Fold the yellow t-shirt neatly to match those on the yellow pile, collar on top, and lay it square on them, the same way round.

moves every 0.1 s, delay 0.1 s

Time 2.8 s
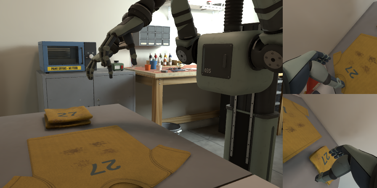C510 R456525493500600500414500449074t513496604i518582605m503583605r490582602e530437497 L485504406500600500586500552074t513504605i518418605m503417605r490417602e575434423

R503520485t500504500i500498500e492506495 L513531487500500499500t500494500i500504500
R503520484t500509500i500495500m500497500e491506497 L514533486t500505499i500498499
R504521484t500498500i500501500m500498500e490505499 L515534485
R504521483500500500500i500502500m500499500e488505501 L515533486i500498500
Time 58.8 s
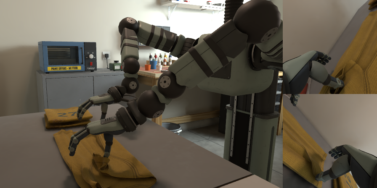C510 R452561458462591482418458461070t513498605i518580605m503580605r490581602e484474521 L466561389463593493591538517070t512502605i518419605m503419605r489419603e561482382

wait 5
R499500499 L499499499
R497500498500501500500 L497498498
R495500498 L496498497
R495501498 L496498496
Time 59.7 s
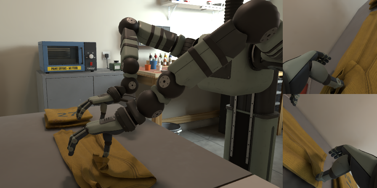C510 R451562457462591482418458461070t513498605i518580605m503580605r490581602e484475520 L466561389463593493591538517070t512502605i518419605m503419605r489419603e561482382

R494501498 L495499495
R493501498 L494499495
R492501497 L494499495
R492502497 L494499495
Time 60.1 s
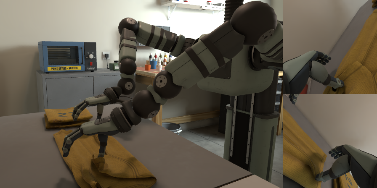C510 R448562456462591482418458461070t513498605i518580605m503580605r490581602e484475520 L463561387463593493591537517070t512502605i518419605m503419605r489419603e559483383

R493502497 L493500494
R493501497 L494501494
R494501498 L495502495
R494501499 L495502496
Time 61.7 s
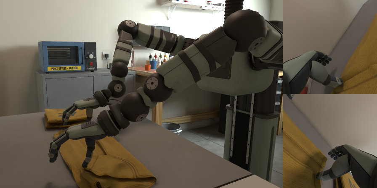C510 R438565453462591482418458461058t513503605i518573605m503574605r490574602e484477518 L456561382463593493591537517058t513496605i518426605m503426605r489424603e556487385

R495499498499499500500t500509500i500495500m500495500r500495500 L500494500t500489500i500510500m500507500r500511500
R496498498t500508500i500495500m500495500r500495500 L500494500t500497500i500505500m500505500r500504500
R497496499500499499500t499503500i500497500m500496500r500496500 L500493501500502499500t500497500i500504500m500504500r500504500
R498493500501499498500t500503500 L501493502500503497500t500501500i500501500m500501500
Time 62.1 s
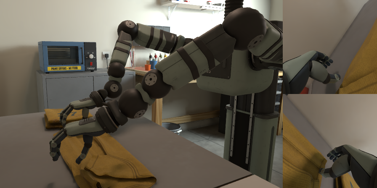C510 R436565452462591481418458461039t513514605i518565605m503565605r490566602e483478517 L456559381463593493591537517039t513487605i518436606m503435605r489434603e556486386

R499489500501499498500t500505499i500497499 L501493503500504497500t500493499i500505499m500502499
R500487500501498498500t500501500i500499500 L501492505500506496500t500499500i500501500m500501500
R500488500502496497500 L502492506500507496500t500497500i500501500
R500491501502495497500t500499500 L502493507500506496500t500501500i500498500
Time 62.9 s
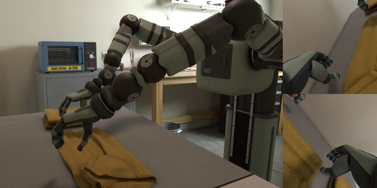C510 R436557452473595482423467446034t513516604i518562605m503563605r490563602e485471523 L456553387474597499597526501034t513484604i518437605m503437605r490437603e555480388

R509495507503489496500 L502496511500507496500
R510495507503489496500 L501497511500507496500
R511496507503489497500 L501498510500507496500
R511497506503489497500 L501499511500508497500
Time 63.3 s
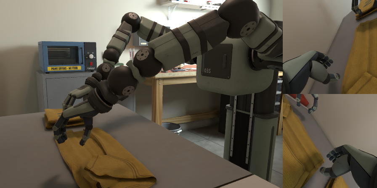C510 R440555455482597482432475432034t513516604i518562605m503563605r490563602e487468529 L456552392480598501598520491034t513484604i518437605m503437605r490437603e554479390

R510497506503489496500 L500499511499508497500
R510498506503488496500 L500500511499508497500
R509498506504488497500 L500500513499508497500
R509499505504487498500 L500500513499508497500
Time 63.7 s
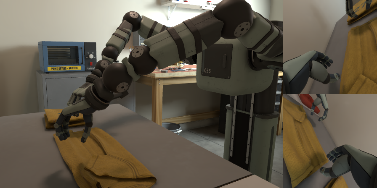C510 R444555458489598484442481421034t513516604i518562605m503563605r490563602e488466534 L456552396485599502597515480034t513484604i518437605m503437605r490437603e552479393

R509499504503487499500 L499499513499508498500
R509500504503487499500 L499499514499508498500
R510500504504487499500 L499499514499507497500
R510500504504486499500 L499499515499508497500
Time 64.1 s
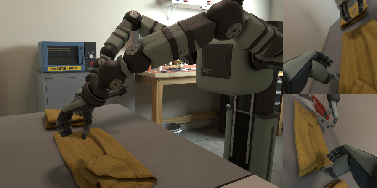C510 R448555460494599489461487409034t513516604i518562605m503563605r490563602e488465535 L455552403490599502594510467034t513484604i518437605m503437605r490437603e549480396

R510501504503486499500 L499499515499508497500
R510501503503487499500 L499499515499507497500
R510502503504486499500 L498499516499508497500
R509502503504486499500 L498500516499508497500
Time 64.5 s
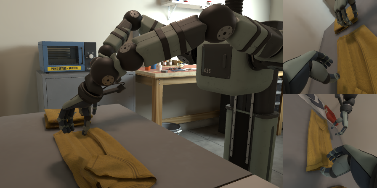C510 R452556462498600493481493402034t513516604i518562605m503563605r490563602e488465535 L454552409495600501590505456034t513484604i518437605m503437605r490437603e546481401

R510503503504487499500 L499500517499508497500
R510502503503488499500 L499499516499507497500
R507501502502492499500 L500499510500504499500
hold
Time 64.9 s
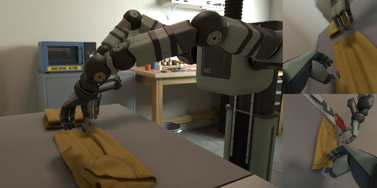C510 R455557464500600498500498400034t513516604i518562605m503563605r490563602e488465532 L452553416500600500584500446034t513484604i518437605m503437605r490437603e542484407

hold
L502499499500500500500
hold
hold
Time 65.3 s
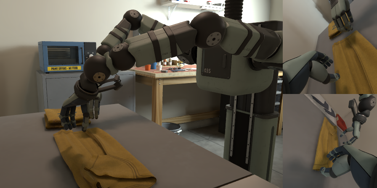C510 R456557464500600499501499400034t513516604i518562605m503563605r490563602e488465532 L452553416500600500584500446034t513484604i518437605m503437605r490437603e542485407

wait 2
L503499500
L503498499
L503498499
hold
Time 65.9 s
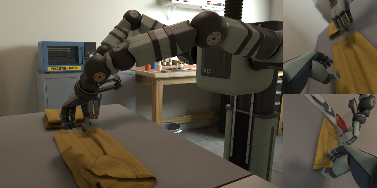C510 R456557464500600499501499400034t513516604i518562605m503563605r490563602e488465532 L453552416500600500584500446034t513484604i518437605m503437605r490437603e542484407

hold
hold
R502499499
R503499498 B500499500
R504499497 B501497500
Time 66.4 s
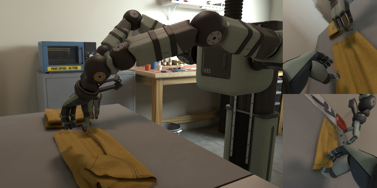C510 R456557464500600499501499400034t513516604i518562605m503563605r490563602e488465532 L453552416500600500584500446034t513484604i518437605m503437605r490437603e542484407

R504499496 B501495500
R505500495 B501493500
R507500494e498503498 B501492500
R508499493 B502491500
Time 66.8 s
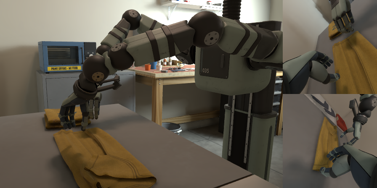C510 R456557463500600499501499400034t513516604i518562605m503563605r490563602e487464532 L451552418500600500584500446034t513484604i518437605m503437605r490437603e541484408

R508499492 B502489500
R509499491 B502488500
R509499491 B502487500
R510499490 B502487500
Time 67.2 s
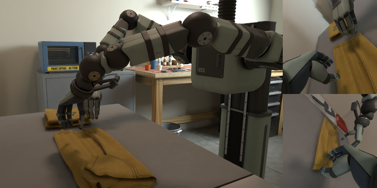C510 R456557463500600499501499400034t513516604i518562605m503563605r490563602e484464535 L448552422500600500584500446034t513484604i518437605m503437605r490437603e537484412

R511499489 B502486500
R512499488 L502499500 B503485500
R512499488 B503484500
R511500488 B503484500
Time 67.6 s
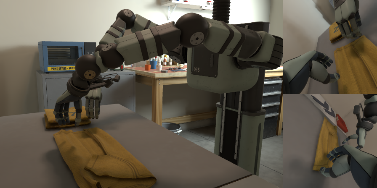C510 R456557463500600499501499400034t513516604i518562605m503563605r490563602e480463536 L444552427500600500584500446034t513484604i518437605m503437605r490437603e533484417

R511499488 B503484500
R512499488 B503484500
R511499488 B502485500
R511499488 B502485500
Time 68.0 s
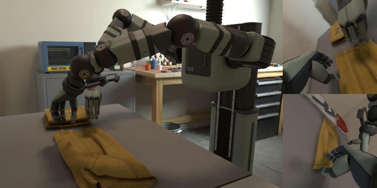C510 R456558464500600499501499400034t513516604i518562605m503563605r490563602e476463538 L439553433500600500584500446034t513484604i518437605m503437605r490437603e528484422

R511499489 B503486500
R511499490 B503486500
R509500490 B502487500
R509499491 B502488500
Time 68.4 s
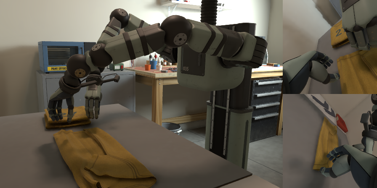C510 R456557464500600499501499400034t513516604i518562605m503563605r490563602e472462539 L435552437500600500584500446034t513484604i518437605m503437605r490437603e524484427

R508499492 B502490500
R508499493 B502491500
R507499493 B501492500
R505499494 B501493500
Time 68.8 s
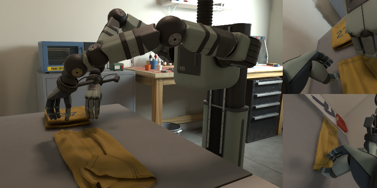C510 R456557464500600499501499400034t513516604i518562605m503563605r490563602e470462539 L432552441500600500584500446034t513484604i518437605m503437605r490437603e521484431

R504499497 B501495500
R503499498 B501497500
B500498500
R502500499
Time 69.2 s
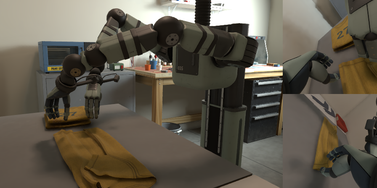C510 R455557464500600498501498400034t513516604i518562605m503563605r490563602e469462540 L430552442500600500584500446034t513484604i518437605m503437605r490437603e519484433

hold
hold
hold
R501502499 L502504501
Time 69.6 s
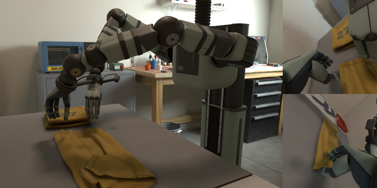C510 R456557464500600499501499400034t513516604i518562605m503563605r490563602e469462540 L430552442500600500584500446034t513484604i518437605m503437605r490437603e519484433

R501505498 L502508501500501500500
R502508497 L502511501
R502509496 L502513502500501501500
R502510496 L503515502
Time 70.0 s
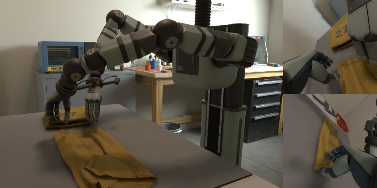C510 R456560463500600499501499400034t513516604i518562605m503563605r490563602e468464538 L430556443500600500583500445034t513484604i518437605m503437605r490437603e519486433

R501511496 L503516502501501500500
R501510496 L502515502501502500500
R502510496 L502514502
R502508496 L503512502500501500500
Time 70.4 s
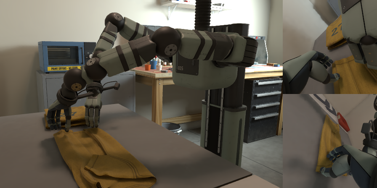C510 R456565461500600499501499400034t513516604i518562605m503563605r490563602e467467536 L431564444499600501582501443034t513484604i518437605m503437605r490437603e518492433

R501506498 L503509501
R501502499
hold
hold
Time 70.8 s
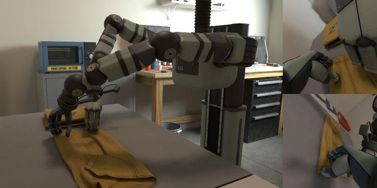C510 R456568460500600499501499400034t513516604i518562605m503563605r490563602e467469534 L431567444499600501582501442034t513484604i518437605m503437605r490437603e518495434

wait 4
R500500500
hold
hold
hold
L502500501
R501501501 L502502501
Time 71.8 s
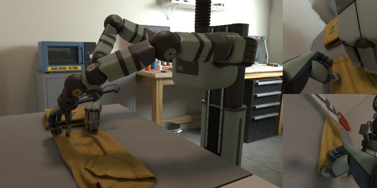C510 R456568460500600499501499400034t513516604i518562605m503563605r490563602e466470534 L431567444499600501582501442034t513484604i518437605m503437605r490437603e518494434

R501503501 L502503500
R501503500 L501503500
R501502500 L501503501
R501502500 L502502500
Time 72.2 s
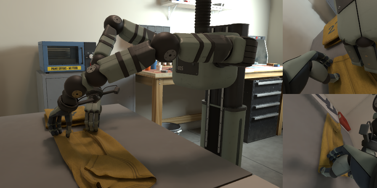C510 R456569460500600499501499400034t513516604i518562605m503563605r490563602e466470533 L431568444499600501582501442034t513484604i518437605m503437605r490437603e517496434

R501503500 L502502500
R501503500 L502503500
R501503500i500501500 Lt500499500
R501504500 L502503500i499500501
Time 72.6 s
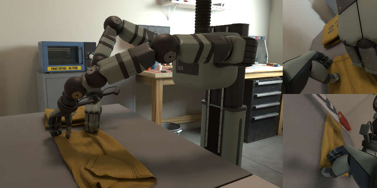C510 R456570460500600498501498400034t513516604i518562605m503563605r490563602e466471533 L431569444499600501582502442034t513485604i518437605m503438605r490437603e517497434

R501504500501500500500
R501503501
R501503501 L502504500m500499500
hold
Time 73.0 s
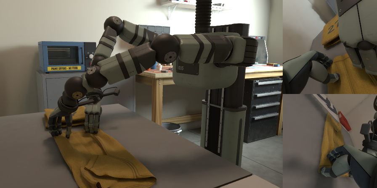C510 R456570460500600498501498400033t513516604i517562605m503562605r490563602e466472533 L431569444499600501582502442034t513484604i517438606m503438605r490437603e517497434

hold
R501503501500500500500m500501500 L502504500500500500500
R501504501498501500500 L502504500500501501500i500499500
L502504500500501501500
Ri501502501m500502501
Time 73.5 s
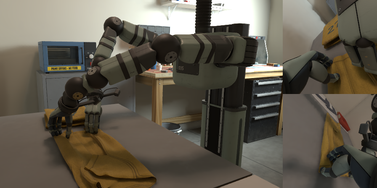C510 R456571459500600496500496400033t513516604i517562605m503562605r490563602e465472533 L431569444497600502581503442034t513484604i517438606m503438605r490437603e517497434

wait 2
Rt500503500i500498500m500497500r500497500 Lt500496500i500504500m500503500r500504499
R501503501t500505500i500495500m500495500r500495500 Lt500495500i500506500m500504500r500506499
Rr500495500 Lm500504500
Rt500504500i500495500m500495500r500495500 Lt500495500i500506500m500504500r500505500
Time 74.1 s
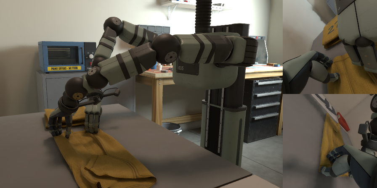C510 R456570459500600496500496400028t513519604i518560605m504560605r490560602e465472534 L430569444497600502581504441029t513482605i517441606m503440605r490441602e518497434

R501504502t500504500i500494500m500495500r500495500 L503504500t500495500i500507500m500504500r500504500
Rt500504500m500495500r500495500 Lt500495500i500507500m500504501r500504500
Rt500504500i500494500m500495500r500495500 Lt500495500i500507499m500504500r500504500
R501504502501500500500t500504500i500494500m500495500r500495500 Lt500494500i500508499m500505500r500504500
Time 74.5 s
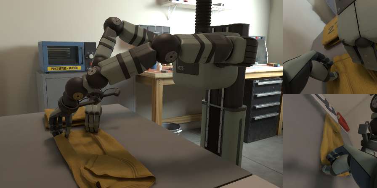C510 R456570459500600495500495400020t513523604i518556606m504555605r490554602e465472534 L431569444497600502581504442021t512479605i517445606m503444605r490445602e518497433

Rt500504500i500493500m500495500r500495500 Lt500494500i500507500m500505500r500504500
R500505503t500504500i500492499m500495500r500495500 Lt500493500i500506500m500505500r500504500
Rt500504500i500497499m500495500r500495500 Lt500492499i500507499m500505500r500504500
R500504503t500505500m500494500r500495500 Lt500492499i500508498m500505500r500504500
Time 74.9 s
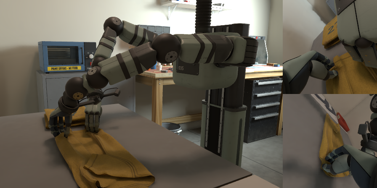C510 R456570459500600495501495400010t513527605i518550606m504549606r490548602e465472534 L431569444497600502581504442010t512475605i517452606m503451605r490451602e518497433

R501504503t500505500m500494500r500495500 Lt500491499i500508498m500505500r500504500
Rt500506500m500494500r500495500 L502504500t501497499i500502499m500505500r500505500
R501505503t500507499m500499499r500494500 Lm500506500r500505500
Rt500508499 Lm500506500r500505500
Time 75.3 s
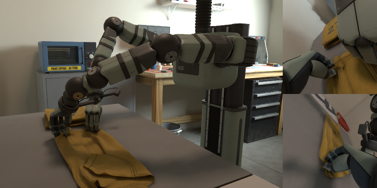C510 R456570459499600495501495400005t513530605i518550605m503545607r490541603e465472534 L431569444497600502581503442005t512473606i518455606m503456606r489456602e518497433

Rt500508499 Lt501490498i500504499m500502499r500505500
Rt501513495i500494498m500494498r500502499 Lt502478493i499510496m501504496
R501504502t503524489i499487495m501490496 Lt504468486i498516493m501507495
Rt504531482i499482492m501486494r500502500 Lt505466483i498518491m501509494
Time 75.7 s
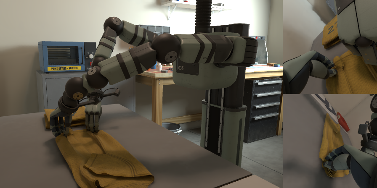C510 R456570459499600495501495400003t512534605i518550605m503547606r490539602e465472534 L431569444497600501581503441002t512472605i518456605m503457606r489461602e518497433

Ri499484493
Rt503528484
L502504501
hold
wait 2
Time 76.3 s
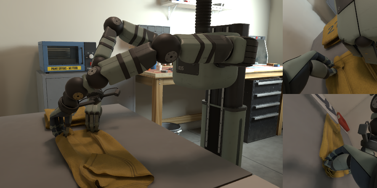C510 R456570459499600495501495400000t513537604i517548605m504546606r490541602e465472534 L431569444497600501581503442001t513470605i518457605m507456606r489461603e518497433

hold
hold
hold
R501505502
hold
hold
R500504502 L502505500
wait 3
R502500501 L503500499501499500500
R503495499502500500500 L504496497502499500500
R504490496503500500500 L504490495502500501500
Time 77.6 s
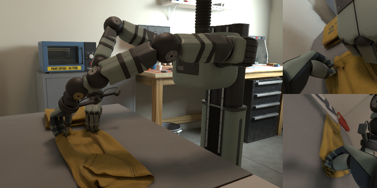C510 R456570459500600496501496400000t513537604i517548605m504546606r490541602e465472534 L431569443497600502582504442001t513470605i518457605m507456606r489461603e518496433

R506485493 L505485493502500501500
R507482492502500501500 L507483492502500501500
R507482491503499501500 L507483492502500501500
R507483490503500501500 L507483490502500501500
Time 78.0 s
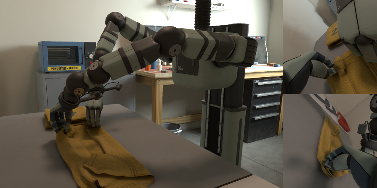C510 R458564456499600500501500400000t513537604i517548605m504546606r490541602e468467532 L433563440496600506581507442001t513470605i518457605m507456606r489462602e520492429

R507484489502500501500 L507485489502500501500
R507485489502500502500 L507486489502500501500
R506487490 L508487490502500501500
R506489492501500501500 L507488492
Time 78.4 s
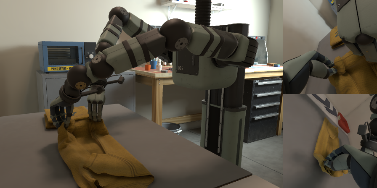C510 R461557451497600503501503400000t513537604i517548605m504546606r490541602e473462528 L435557436494599509581510443001t513470605i518457605m507456606r489462602e524487424

R505491493501500501500 L505492494501500501500
R504495496 L504496497
L502498499
hold
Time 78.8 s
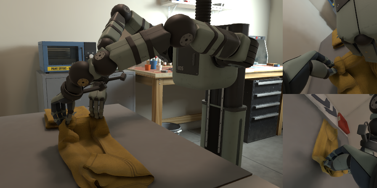C510 R462554449496600505501505400000t513537604i517548605m504546606r490541602e475460525 L437554433493599510581512443001t513470605i518457605m507456606r489462602e526484421

hold
hold
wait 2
L501500502
hold
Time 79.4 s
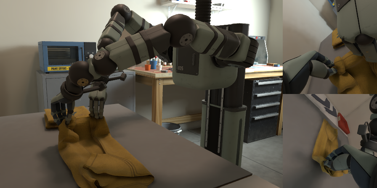C510 R462554449496600504501505400000t513537604i517548605m504546606r490541602e475460525 L437554433493599510581511443001t513470605i518457605m507456606r489462602e526484421

L501499501
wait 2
R503496497 L503495497
R504492494501500500500 L505491494
R506489491 L507489491501500501500
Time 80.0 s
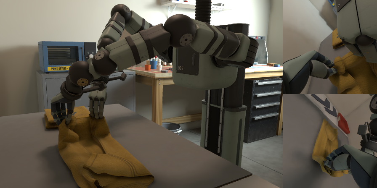C510 R463554448496600504501504400000t513537604i517548605m504545606r490541602e476460525 L437553433493599510581511443001t513470605i518457605m507456606r489462602e526484421

R507487489501500501500 L508488490
R508486488 L508485488501500501500
R509485488501500501500 L508484488501500501500
R509483487501500501500 L509483487501500501500
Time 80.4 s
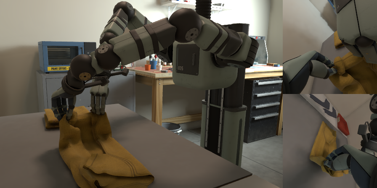C510 R465549444496600506501506400000t513537604i517548605m504545606r490541602e479457522 L439549429492599511581513443001t513470605i518457605m507456606r489462602e530480418

R509482486501500501500 L510483486501500501500
R509482486501500501500 L510482485502500500500
R510482486501500501500 L510482485502500500500
R509483486502500501500 L509482486501500501500
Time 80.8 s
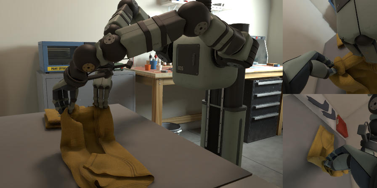C510 R469541437494600508501508400000t513537604i517548605m504545606r490541602e484454518 L444541422491599514581515443001t513470605i518457605m507456606r489462602e534477414

R509483486 L509482486501500501500
R509483487501500501500 L509483487501500501500
R508484488501500501500 L508483488501500501500
R508485489 L508485489
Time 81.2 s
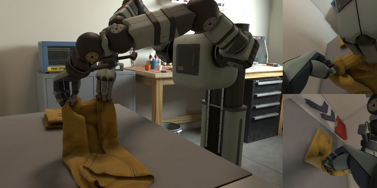C510 R473534431493599510501510401000t513537604i517548605m504545606r490541602e490453514 L447533415489598515581518444001t513470605i518457605m507456606r489462602e539474411

R507487490501500501500 L507487490
R505489492 L506489492501500501500
R505491494 L505490494
R503494497 L503494497
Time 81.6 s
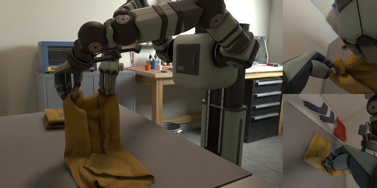C510 R476528426492599512500512401000t513537604i517548605m504545606r490541602e494452511 L450527410488598517581519444001t513470605i518457605m507456606r489462602e542473409

hold
hold
hold
L501499502
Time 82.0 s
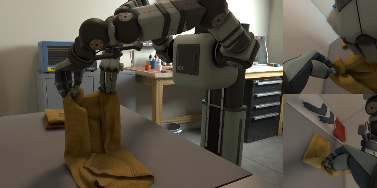C510 R476527424492599512500512401000t513537604i517548605m504545606r490541602e495452510 L451526409488598517580520444001t513470605i518457605m507456606r489462602e542472409

L501499503
R500500503
hold
R500499502 L500498502
hold
